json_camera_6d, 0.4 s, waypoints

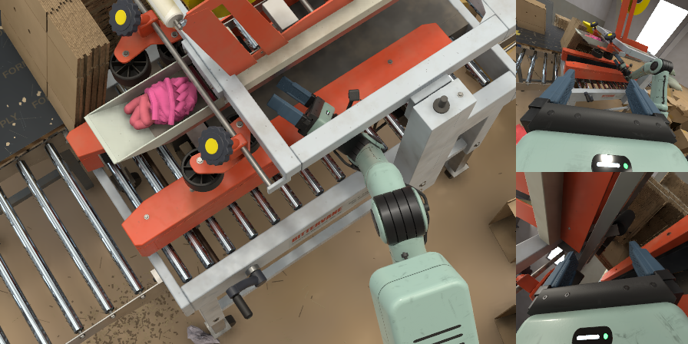R 46 -168 1727, -83 -56 -9, 21 -46 86, 94. L -37 455 1362, -14 -90 40, 95 -23 -19, 94. Camera 2480, -3 -34 -94
{"right": {"position": [0.046, -0.168, 1.727], "rotation": [0.521, -0.695, -0.496, 0.213, -0.457, 0.863], "gripper": 0.094}, "left": {"position": [-0.037, 0.455, 1.362], "rotation": [-0.264, -0.360, -0.895, 0.954, -0.233, -0.188], "gripper": 0.094}}

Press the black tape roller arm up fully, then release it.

{"right": {"position": [0.033, -0.211, 1.721], "rotation": [0.558, -0.674, -0.483, 0.077, -0.538, 0.840], "gripper": 0.094}, "left": {"position": [-0.037, 0.455, 1.362], "rotation": [-0.264, -0.360, -0.895, 0.954, -0.233, -0.188], "gripper": 0.094}}
